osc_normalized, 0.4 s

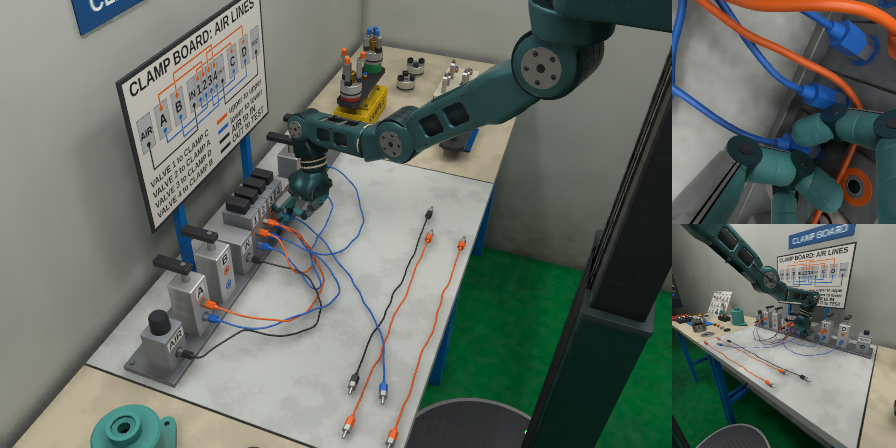R 583 -74 36, 38 26 -89, 92 -6 38, 23, tips 0 28 104, 13 8 134, -14 8 134. Base. Camera 29 923 973, 31 -71 -64, -92 -40 0

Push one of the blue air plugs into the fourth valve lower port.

[-0.035, -0.001, -0.003, 0.000, 0.000, 0.000, 0.89, 0.000, -0.004, -0.012, 0.000, 0.000, 0.000, 0.000, 0.000, 0.000, 0.000, 0.000, 0.000]
